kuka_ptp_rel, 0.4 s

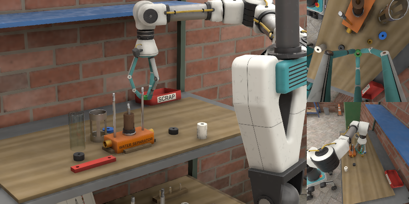R joints 114 45 -104 97 103 -88 63, 633 -243 146, -1 0 -100, 98 -22 -1, 20, tips 0 -15 198, 14 8 199, -15 8 199. Torso joints 288. Base. Camera -491 1066 637, 61 -74 -29, -77 -64 -1

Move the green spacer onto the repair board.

PTP_REL {A1 -6.29, A2 0.54, A3 -2.78, A4 0.13, A5 -5.35, A6 6.73, A7 -0.11}
GRIP(4.6)
SET_torso({t1 -1.3})
